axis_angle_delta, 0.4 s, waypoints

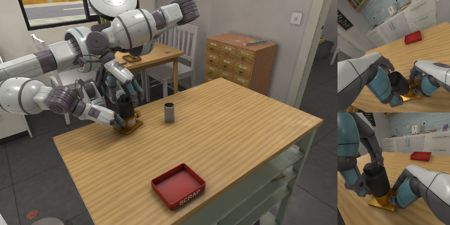R 568 -296 896, -13 63 -76, 98 20 -1, 5, tips 22 41 153, 23 78 154, 9 55 78. L 558 -246 990, 0 1 -100, -93 -38 0, 90, tips 21 -3 153, 30 -114 155, 5 -112 155. Camera 1337 -715 1463, -63 58 -52, 69 72 -3

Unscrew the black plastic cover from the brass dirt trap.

right position: 0.0 0.1 0.0; rotation: -0.24 0.04 -0.97 0.5; gripper: 0.0; thumb: 0.4 3.4 -1.5; index: 0.7 -3.6 -1.7; middle: 0.0 0.0 0.0
left position: 0.0 0.0 0.1; rotation: -0.02 0.01 -1.00 48.8; gripper: 9.7; thumb: 0.0 0.4 0.0; index: 0.0 -0.3 0.0; middle: 0.0 -0.5 0.0
